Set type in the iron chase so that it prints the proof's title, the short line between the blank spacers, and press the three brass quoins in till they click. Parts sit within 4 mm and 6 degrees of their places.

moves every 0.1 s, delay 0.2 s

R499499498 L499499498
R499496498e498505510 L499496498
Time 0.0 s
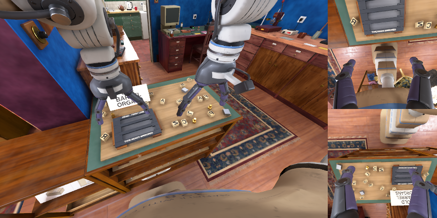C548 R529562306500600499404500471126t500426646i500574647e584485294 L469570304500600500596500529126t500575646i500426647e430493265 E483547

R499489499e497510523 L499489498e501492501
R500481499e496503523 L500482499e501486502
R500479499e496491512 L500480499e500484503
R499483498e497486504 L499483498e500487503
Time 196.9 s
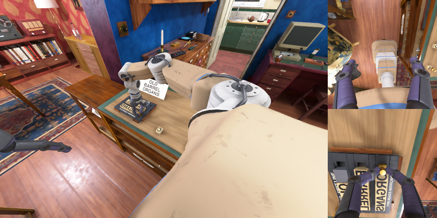C546 R459641378500600500447500415008t500488645i500513646e500549351 L427570265500600500553500585126t500575646i500426647e422495210 E442545

R502505498
R502508498
R502510498
R502512497
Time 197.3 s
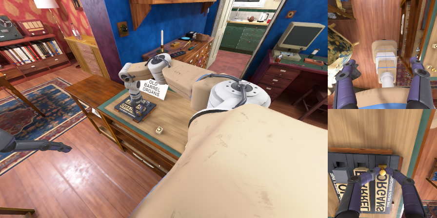C546 R459642378500600500446500416007t500488645i500512646e500550351 L427570265500600500553500585126t500575646i500426647e422495211 E442545

hold
hold
R502510498500500500500
hold
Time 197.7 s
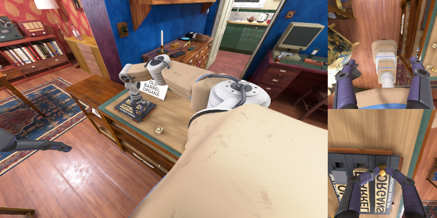C546 R458643379500600500446500416007t500488644i500512645e499551351 L426570266500600500553500585126t500575646i500426647e422495212 E442545

hold
R502504498t500527485i500461474
R501498498t500522490i500467482e498496501
R501496498t500516493i500475488
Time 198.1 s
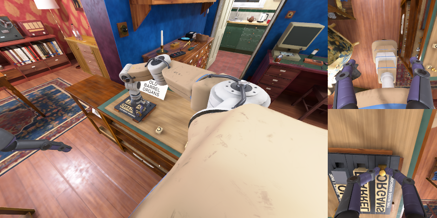C546 R458642379500600500446500416007t500488644i500512645e500550351 L426570266500600500553500585126t500575646i500426647e422495212 E442545

R501495498t500512496i500482493
Rt500509497i500485494
Rt500508497i500487495
Rt500507498i500489496
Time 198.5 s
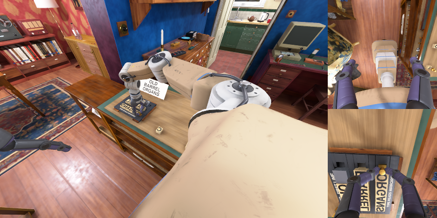C546 R459641378500600500447500415009t500487645i500513646e501548351 L427570265500600500553500585126t500575646i500426647e423495210 E442545

Rt500506498i500491497
Rt500504498i500493497
Rt500502499i500497499
R501499498t500499500i500501500
Rt500497500i500503500
Rt500495500i500505500
R501498498t500495500i500506500
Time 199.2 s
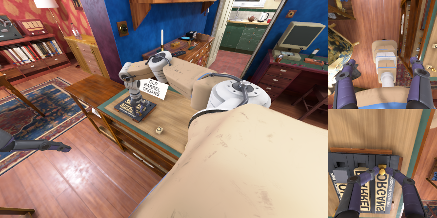C546 R459641378500600500446500416012t500485646i500514647e501548351 L427570265500600500553500585126t500575646i500426647e422495210 E442545

R501496498t500497500i500504500
R502492498
R503487497
R508481494500499500500
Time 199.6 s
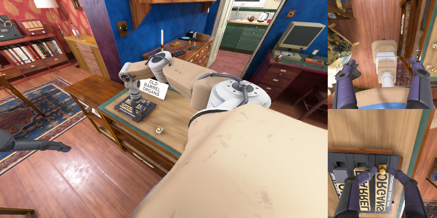C546 R459641378500600500446500416023t500480646i500520647e501547351 L427570265500600500553500585126t500575646i500426647e423495210 E442545

R516478490500498500500
R528483485500496500500
R538492479500494500500
R549496473500492500500
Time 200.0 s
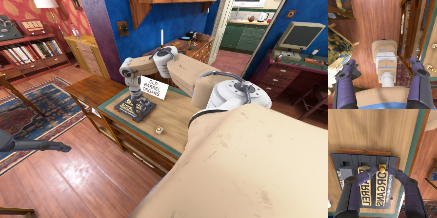C546 R462635376500600500448500415024t500480646i500520647e507543355 L427570265500600500553500585126t500575646i500426647e423495210 E442545

R557498469499490499500
R564499466499489499500
R567500464499489499500e561499500
R567499464499489500500
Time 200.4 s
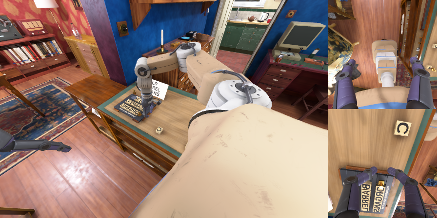C546 R481632366500600501457501410024t500480646i500520647e530542360 L427570265500600500553500585126t500575646i500426647e422495210 E442545

R567499464499489499500
R558499469499490499500
R549499473499492499500
R538499479499494499500
